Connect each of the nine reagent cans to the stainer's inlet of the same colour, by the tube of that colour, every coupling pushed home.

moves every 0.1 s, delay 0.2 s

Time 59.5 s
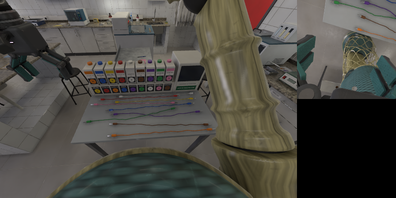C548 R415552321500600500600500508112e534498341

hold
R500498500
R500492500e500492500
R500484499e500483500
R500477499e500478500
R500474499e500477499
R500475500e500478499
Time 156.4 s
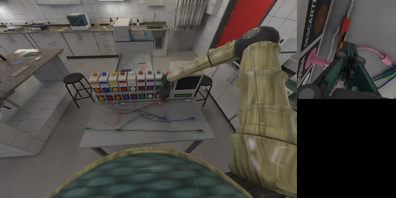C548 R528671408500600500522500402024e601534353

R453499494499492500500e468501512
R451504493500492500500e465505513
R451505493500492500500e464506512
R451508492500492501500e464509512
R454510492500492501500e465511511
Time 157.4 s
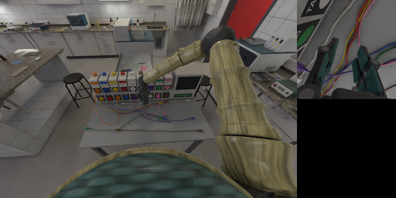C548 R488675401501600499544499410040e570538362

R500500500
R499502500500500500486
R498510497501501500500
R497519495501502501500
R496524494500502500500e492514505
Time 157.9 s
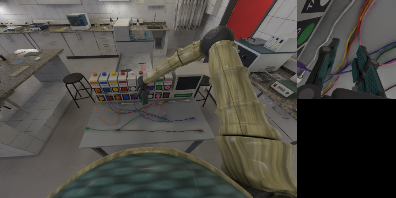C548 R487678400500600500543500410026e569538363

R495524494500502500500
R496521496
R499517498
R500511499
R501507500500500500493
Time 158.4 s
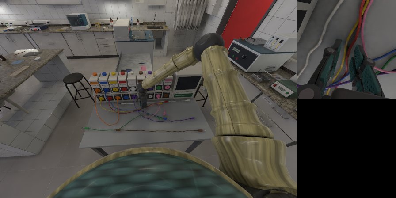C548 R486689398500600500541500409026e564545365

R504503504
R508501507e509504500
R511500510500501500500e512505500
R514500511500502500500e512502499
R516499512500505500500e512501499
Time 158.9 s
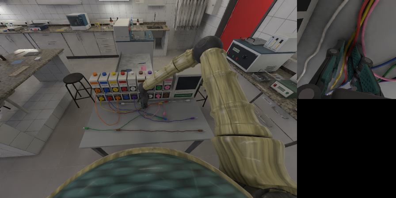C548 R489691401500600500540500408019e566547365

R516499510500507500500e511501499
R517500509500508500500e511498498
R517500508500507500500e510498498
R510500505500504500500e506499499
Re502501500
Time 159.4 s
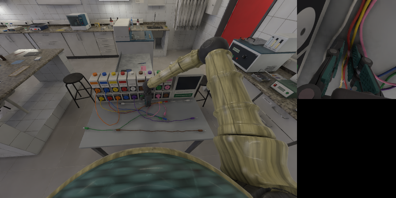C548 R499691406499600500528500404019e572547365

hold
R500500500501500500490
R500499500500500500490
R500499499500500500489
hold
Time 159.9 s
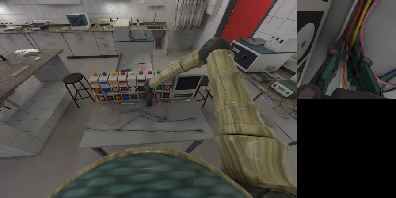C548 R499691407499600500528500404008e573548364

R499500500500500500497
hold
hold
R500500500500500500508
hold
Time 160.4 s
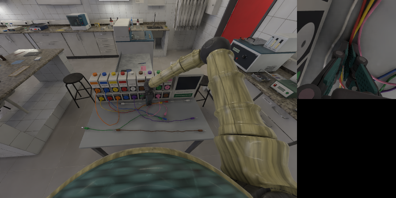C548 R499691407499600500528500404004e573548364

hold
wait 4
R501500499
hold
hold
hold
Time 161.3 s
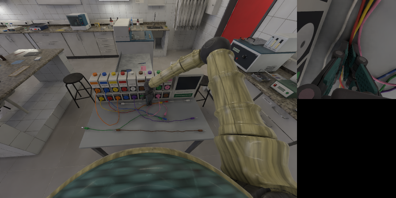C548 R499691406499600500528500404005e573547364

R494499500500501499500
R488499500
R480499499500501500500e486502502
R475499499500502500500e484505503
R473499499500502500500
R472498498500502501500
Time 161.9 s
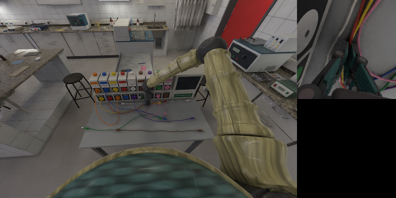C548 R492691406500600500526500403005e567548365

R473499496500503500500
R474499494e480501501
R474500493501502500500e483503501
R476500491e483500500
R480500491
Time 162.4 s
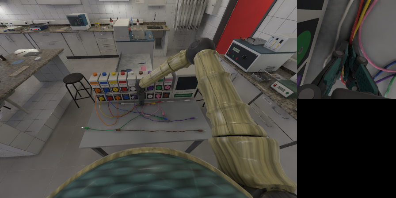C548 R477690404500600500522500402005e556549366

R486499493
R493499496
hold
hold
R500500500
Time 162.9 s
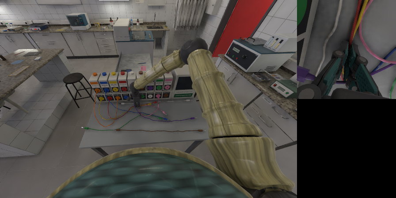C548 R471690401500600500521500402005e550549366

hold
R500500500500500500517
hold
hold
hold
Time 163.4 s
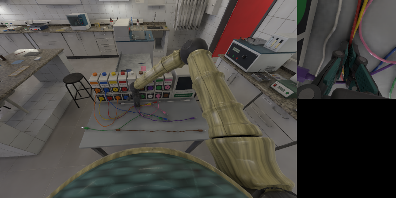C548 R471690401500600500521500402010e550549366

R500498500
R501492500
R504483500
R508473501500501500500e514482496
R513468502500501500522e519480495
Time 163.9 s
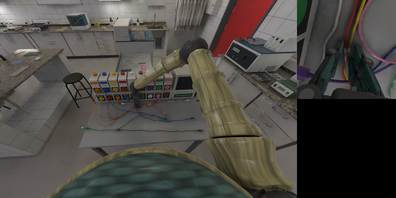C548 R472687401500600500521500402022e551546365

R523471504500501500500e523479494
R533481505500502499500e527484494
R537495507e527493496
R536502508500501499500e525497497
R528503506e520499498
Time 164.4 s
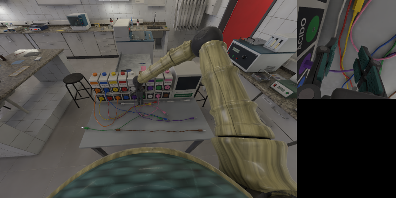C548 R485676404501600500519500402044e564537363

R520501503500501499500e514499498
R510500502
hold
hold
hold
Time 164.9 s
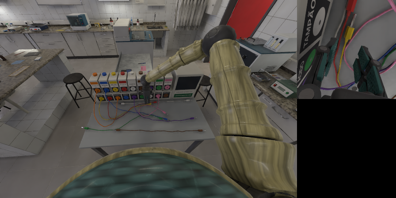C548 R494677406502600500518500402044e570537362

R500507501500506501492
R500515503500513502500
R500519504500515503500
R500518503500514503500e500511503
R500518501500509502500e499514504
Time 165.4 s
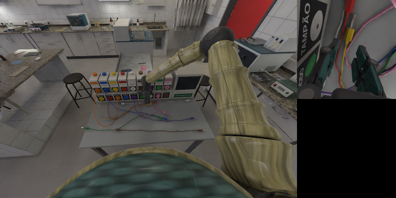C548 R494682407500600500502500400036e569540363

R500517500e497513504
R500513500e496509503
R499507500e497503501
R499502500e499500500
Re500500500
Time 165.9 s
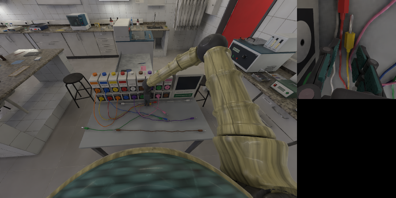C548 R495689407498600500494500400036e568545364

hold
R500500500500500500464
hold
hold
hold
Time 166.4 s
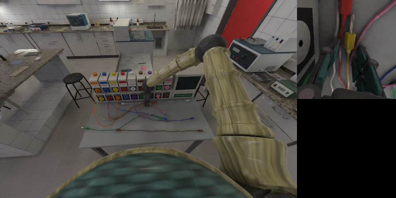C548 R495690407498600500495500400024e568545365

hold
hold
hold
hold
hold
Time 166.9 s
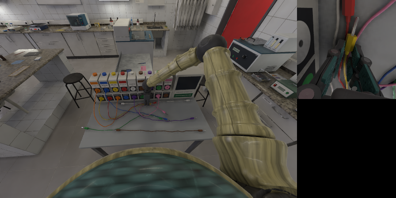C548 R495690407498600500495500400014e568545365

R500491499
R500481496500499500500e505486496
R500471490500494499500e510480493
R500467484500488499500e512476491
R500468480500484499500e511477491
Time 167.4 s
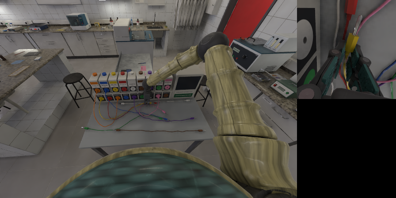C548 R495682405498600500499500400014e570540363

R497472479500482499500e508480492
R488475481500481499500e502484494
R480477484500481499500e495488496
R474481487499481499500e489493499
R469483491500481499500e485497501
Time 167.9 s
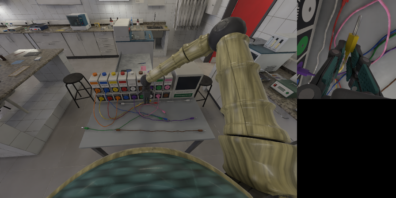C548 R490667395500600501532501405014e572529359

R467486494500482499500e482500502
R467488495500482499500e480502503
R466488496500482499500e480502503
R467489497501482500500e480502502
R466489497501481500500e480503502
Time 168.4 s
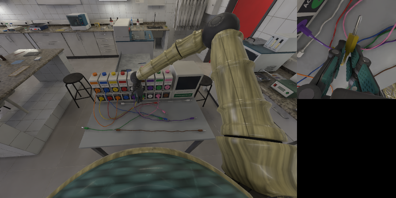C548 R474660392502600501560500420014e562528360

R466488496501481500500e480503502
R466489496501482500500e479504502
R466490496501482500500e479504501
R466489497501481500500e478504501
R467488497501481500500e479504501
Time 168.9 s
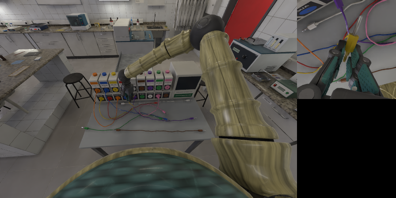C548 R456654390502600503584500446014e551530361

R467489497501482500500e478504500
R466490498501482500500e477506500
R465492501501482500500e477510501
R466496504501481500500e476514502
R471504512501481500500e478518503
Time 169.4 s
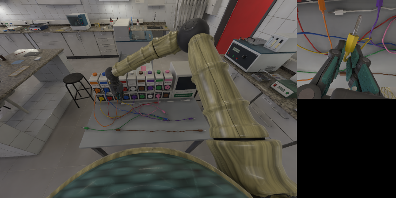C548 R437648389501600505598500480014e538533361

R476509518501483500500e481522504
R485514519501490501500
R495514518501496501500
R500508511
hold
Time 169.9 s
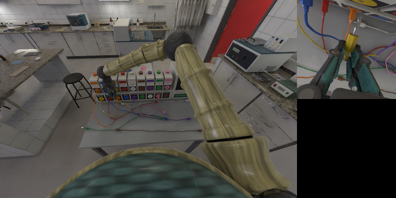C548 R424653397499600506600500508014e529544362

hold
hold
R499501496
R499502493499501499500
R499501494
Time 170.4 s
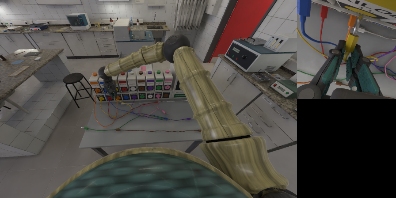C548 R424653398499600506600500508014e529544363

hold
hold
hold
hold
R500499504500499501500
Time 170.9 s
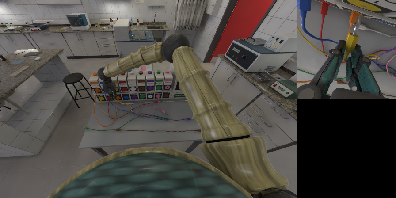C548 R424654396500600505600499507014e528544362

R500499508
R500500510e501507502
R500500509
R500500506
hold
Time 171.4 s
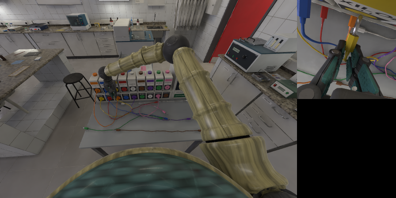C548 R424654400499600505600500508014e529546363

hold
hold
R499499505501501500500
R499500509503501500500
R500501508509500500500
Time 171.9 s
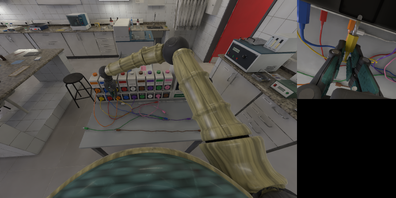C548 R424654401499600506600500508014e528546363

R500501507514500501500e495482494
R499499511511500501500e497488496
R499497516
R499496523
R499497524
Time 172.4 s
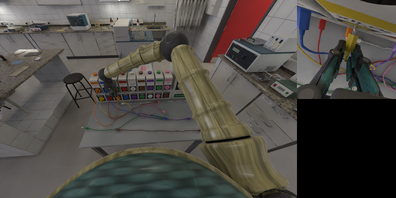C548 R423655405499598518600500508014e526543362

R499497519
R499498517
hold
hold
hold
R500498510
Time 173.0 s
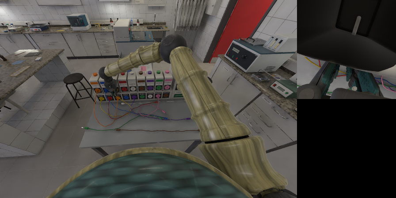C548 R423654408499599517600499507014e525544363

R500498504e503494499
R500498501e503495499
R500498500503500501518
hold
hold
hold
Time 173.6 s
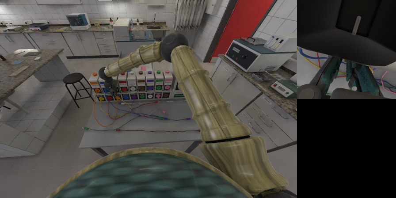C548 R423654407498598520600500508028e527542362

R500498498
R501487493
R501476486500501500500
R502474475499505500500e505476493
R504477468499510500520e504475492
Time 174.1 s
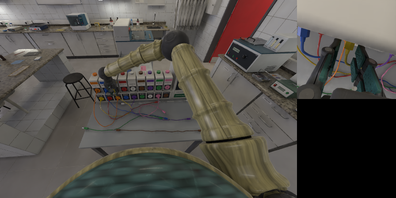C548 R424649403498598520600500507032e527537360

R510484469498515500500e505476492
R518490472498518500500e509478493
R527496478498519500500e514482495
R533499485497519500500e519485497
R536502490497519500500e521489499
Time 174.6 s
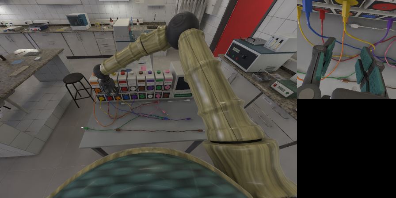C548 R430641389502598519599501483052e532524356

R536504492498519500500e522490499
R536507493498519500500e521492499
R535508493498519500500e521493498
R535509493498519501500e521494498
R534510492498519501500e521495499
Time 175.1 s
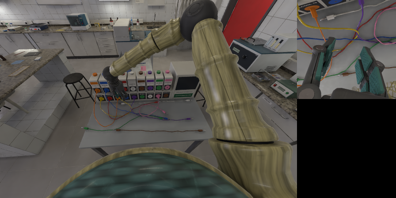C548 R451643384507599513584501446052e544518355

R534511493498519501500e520496499
R533512493498518501500e519497499
R533513493498518501500e519497498
R533513493499519501500e519497498
R533512493499519501500e520498498
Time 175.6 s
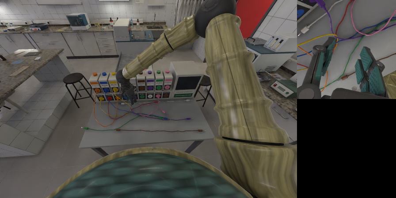C548 R468649380508599507563501422052e556516354

R533512493499518501500e520498498
R533513492499518501500e519498497
R533513493499519501500e519498497
R533513493499519501500e520498497
R533512493499518502500e520498496
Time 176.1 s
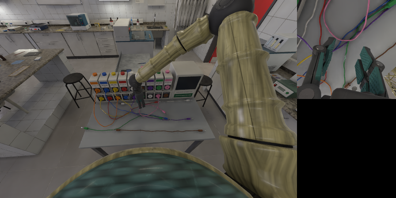C548 R487656376508600503531500405052e567514353

R533513493500518502500e519496495
R532513492500518501500e506489493
R531514492499518501500e475473488
R530515493500518501500e451466485
R528517494501519501500e446475488
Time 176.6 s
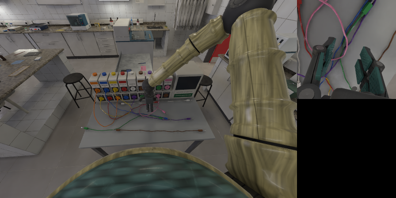C548 R505664372504600499496500400052e568508349

R527519495500518501500e453488493
R520521497500511500500e464501500
R511520498e473508504
R504513499500500500500e483506503
Re493502501
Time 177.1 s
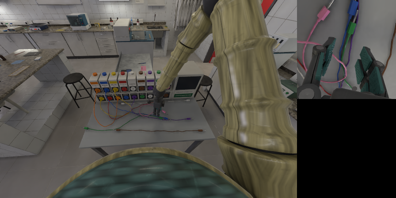C548 R518674370502600499468500405052e547503346

hold
hold
R501507499501500501492
R501515497501500502500e484509504
R501518497501501502500e482511506
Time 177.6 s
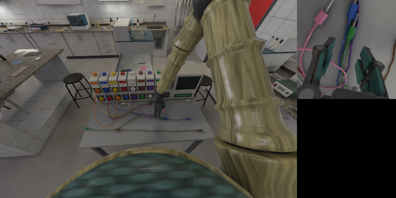C548 R519677370502600499468500405052e544504347

R502517498501501502500e485512506
R502518499e485514506
R501518500e485514506
R499513500e488511505
R499507500e492506502
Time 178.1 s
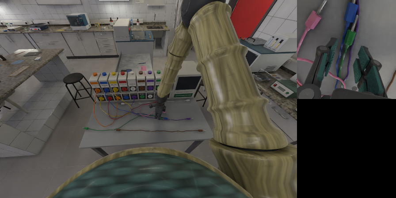C548 R520688369498600500467500405044e536512351

Re496502500
hold
R500500500
R500500500500500500460
R500500500500500500460
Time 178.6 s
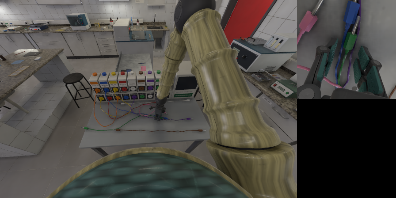C548 R520690369499600501467500405044e534513351

R500500499500500500462
hold
hold
hold
hold
